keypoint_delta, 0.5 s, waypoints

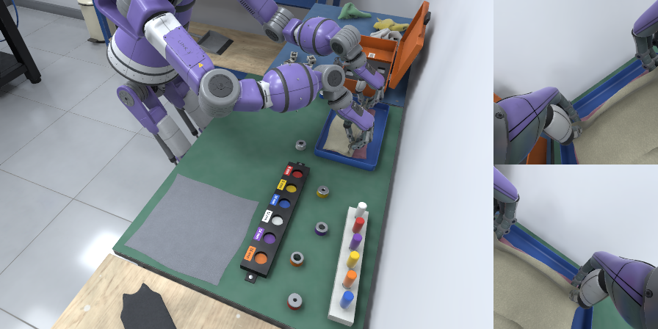R 316 682 737, 3 100 -1, 92 -3 -39, 0, tips 16 42 123, 21 56 125, 4 57 125, -13 52 121. L 390 683 913, 3 100 -1, -92 3 39, 0, tips 16 -42 122, 20 -57 124, 4 -58 124, -12 -55 122. Base. Camera 731, 0 73 68, 100 0 0

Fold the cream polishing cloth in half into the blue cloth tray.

R517514493493500504493501504t500506498i500495498m500498499r500500500 L518514493495500500487501504t501498499i500502499m500499500r500500500 B500500500
